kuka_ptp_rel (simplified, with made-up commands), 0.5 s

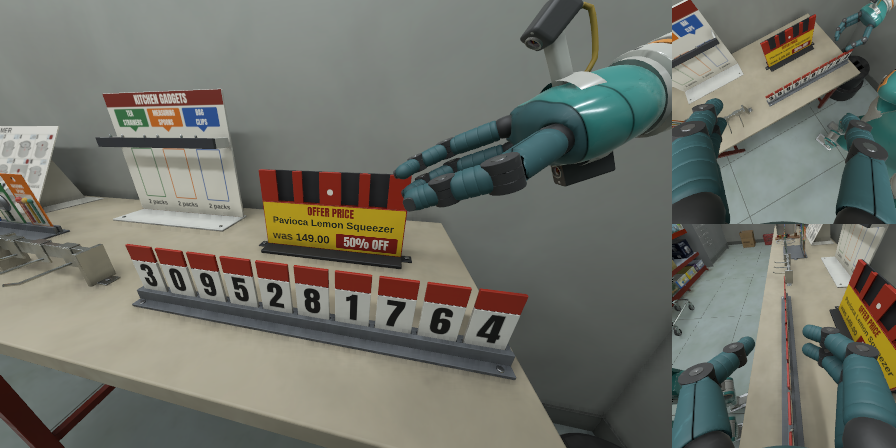R joints 28 54 -9 129 92 -59 65, 398 -99 1008, 25 86 -45, 96 -28 -2, 53, tips 0 -42 146, 12 28 147, -12 28 147. L joints 34 92 47 118 -56 104 -85, 293 319 1282, 50 -41 -76, -74 -66 -13, 126, tips 0 75 145, 12 -74 147, -12 -74 147. Torso joints 469. Base. Head -5 23. Camera 200 -7 1055, 92 -7 -39, -8 -100 0

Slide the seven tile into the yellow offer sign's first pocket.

R: PTP_REL {A1 3.07, A2 1.67, A3 -6.35, A4 1.77, A5 -9.93, A6 -2.97, A7 7.54}
R: GRIP(24.3)
R: SET_thumb({thumb_x 0.0, thumb_y 14.9, thumb_z 0.1})
R: SET_index({index_x 0.0, index_y -5.1, index_z -0.4})
R: SET_middle({middle_x 0.0, middle_y -5.1, middle_z -0.4})
